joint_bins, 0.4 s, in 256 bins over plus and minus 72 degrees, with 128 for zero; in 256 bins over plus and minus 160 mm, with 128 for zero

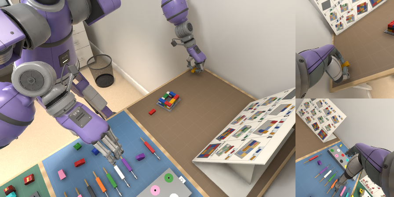R joints 70 62 -34 143 -129 97 -120, 419 -206 225, 0 0 -100, 100 0 0, 96, tips 15 -12 123, 21 106 124, 4 106 125, -13 107 122. L joints -31 110 9 96 -159 2 -100, 463 433 26, 0 0 -100, -98 19 0, 4, tips 18 -33 106, 18 -59 108, 7 -44 71, -10 -40 63. Torso joints 403. Base. Camera 658 -331 655, -37 55 -75, 85 52 -4

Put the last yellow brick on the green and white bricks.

127 128 127 128 127 127 128 255 128 128 128 128 128 128 128 128 128 128 128 128 150 127 127 158 157 157 104 0 128 127 128 128 128 128 128 128 125 128 128 126 130 128 128 128
